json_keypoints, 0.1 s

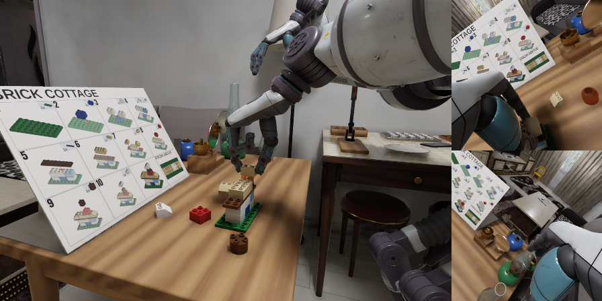R 579 -197 1095, 0 0 -100, 100 0 0, 119, tips 21 -14 152, 30 130 154, 6 130 155. L 667 229 861, 1 -1 -100, -98 22 -1, 13, tips 22 -34 153, 23 -79 155, 9 -55 79. Camera 673 792 1024, 8 -97 -23, -100 -8 1
{"right": {"points": [579.1, -197.3, 1214.5, 509.5, -197.4, 1094.6, 648.5, -197.5, 1094.4], "thumb": [21.3, -13.6, 151.9], "index": [30.0, 129.6, 153.6], "middle": [5.7, 130.3, 154.5]}, "left": {"points": [665.9, 230.3, 981.0, 650.7, 233.0, 860.9, 683.1, 225.7, 861.2], "thumb": [21.5, -33.7, 153.1], "index": [23.2, -79.0, 154.7], "middle": [8.6, -55.5, 79.0]}}

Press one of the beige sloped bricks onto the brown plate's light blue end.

{"right": {"points": [578.9, -197.3, 1214.7, 509.3, -197.5, 1094.8, 648.3, -197.5, 1094.6], "thumb": [21.2, -13.5, 151.9], "index": [30.0, 129.5, 153.6], "middle": [5.7, 130.2, 154.5]}, "left": {"points": [666.2, 230.4, 980.7, 657.1, 231.6, 860.7, 676.8, 227.2, 860.8], "thumb": [24.5, -61.2, 144.1], "index": [28.3, -51.3, 144.7], "middle": [8.6, -55.5, 78.9]}}
